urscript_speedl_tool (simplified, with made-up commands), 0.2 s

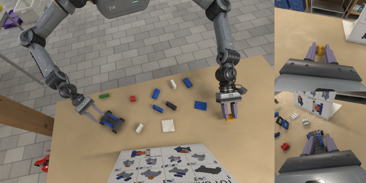R -315 678 228, 64 56 -53, -63 -1 -77, 38. L 351 721 214, 7 54 -84, -100 0 -8, 30. Camera 785, -14 87 47, 99 15 0

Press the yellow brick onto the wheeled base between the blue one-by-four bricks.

right: speedl(in_tool([-0.055, 0.024, -0.227, -0.55, -0.01, 0.39]), a=5)
right: rq_move(62)
left: speedl(in_tool([0.029, 0.229, -0.070, -0.20, 0.00, 0.14]), a=5)
left: rq_move(255)
